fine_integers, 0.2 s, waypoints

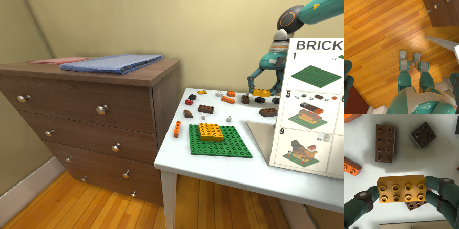R 224 -669 83, 0 0 -100, -88 -47 0, 57, tips 0 -37 145, 12 37 147, -12 37 146. L 348 132 391, 0 0 -100, 0 -100 0, 126, tips 0 75 145, 12 -74 147, -12 -74 147. Base. Head -46 32. Camera 170 -64 257, 59 -61 -53, -72 -70 0
22363,-66907,8330,-26952,16132,-25,5705,0,-3667,14496,1151,3744,14655,-1152,3750,14628,34755,13158,39064,-31391,2,-13,12610,0,7515,14544,1151,-7405,14655,-1152,-7405,14655,0,0,0,-7994,5608

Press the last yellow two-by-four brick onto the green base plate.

22361,-66907,9229,-26978,16117,7,4223,0,-475,13488,1152,957,13966,-1151,962,13939,34799,13172,39002,-31390,-3,3,12610,0,7515,14544,1152,-7405,14655,-1151,-7405,14655,-25,-2,-1,-7972,5610
